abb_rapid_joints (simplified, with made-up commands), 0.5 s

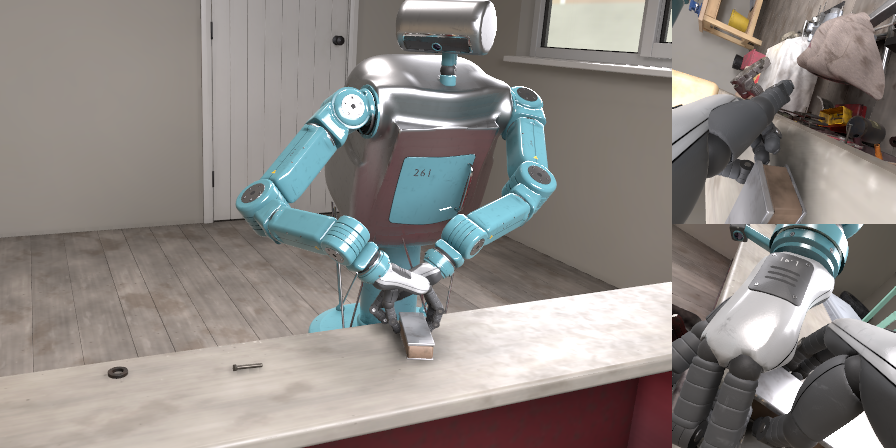R joints 49 49 -25 93 93 -69 -54, 576 -256 21, -3 20 -98, 38 91 17, 43, tips 15 16 124, 21 74 125, 4 74 125. L joints 85 -20 -83 47 81 -41 -66, 544 -267 -4, 31 -22 -92, 41 91 -8, 0, tips 65 -96 80, 22 -61 92, 5 -62 96. Torso joints 19. Camera 1637 -886 557, -88 39 -27, 39 92 4
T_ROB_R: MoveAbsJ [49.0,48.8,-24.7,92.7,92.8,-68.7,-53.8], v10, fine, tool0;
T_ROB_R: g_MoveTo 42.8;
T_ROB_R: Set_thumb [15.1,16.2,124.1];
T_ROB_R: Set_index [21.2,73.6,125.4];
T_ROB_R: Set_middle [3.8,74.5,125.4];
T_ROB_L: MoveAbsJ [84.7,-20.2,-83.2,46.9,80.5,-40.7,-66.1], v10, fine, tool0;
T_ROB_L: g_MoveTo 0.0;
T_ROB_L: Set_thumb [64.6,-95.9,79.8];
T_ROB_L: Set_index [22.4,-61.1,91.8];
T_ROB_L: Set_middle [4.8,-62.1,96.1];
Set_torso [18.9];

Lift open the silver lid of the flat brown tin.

T_ROB_R: MoveAbsJ [48.5,47.9,-25.0,90.8,92.6,-68.2,-55.7], v20, fine, tool0;
T_ROB_R: g_MoveTo 24.5;
T_ROB_R: Set_thumb [19.1,58.2,110.1];
T_ROB_R: Set_index [20.0,45.2,116.1];
T_ROB_R: Set_middle [4.1,58.9,120.0];
T_ROB_L: MoveAbsJ [85.1,-18.6,-82.8,48.7,80.4,-41.4,-65.7], v20, fine, tool0;
T_ROB_L: Set_thumb [64.4,-96.0,79.6];
T_ROB_L: Set_index [22.4,-61.2,91.9];
T_ROB_L: Set_middle [4.9,-62.4,95.8];
